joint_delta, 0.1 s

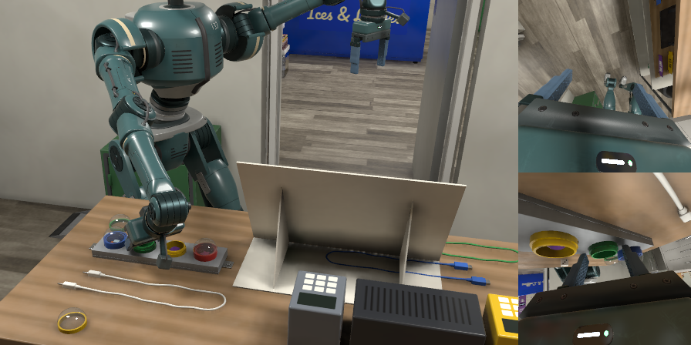R joints 77 26 -119 12 -63 116 -7, 454 -423 817, -69 12 -72, -18 -98 0, 62. L joints 126 45 -113 82 -66 97 -147, 500 290 1095, 0 0 -100, 0 -100 0, 110. Torso joints 351. Base. Camera 1387 -963 1492, -65 62 -43, 69 73 1

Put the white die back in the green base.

R503504500510500499505500 B500500500
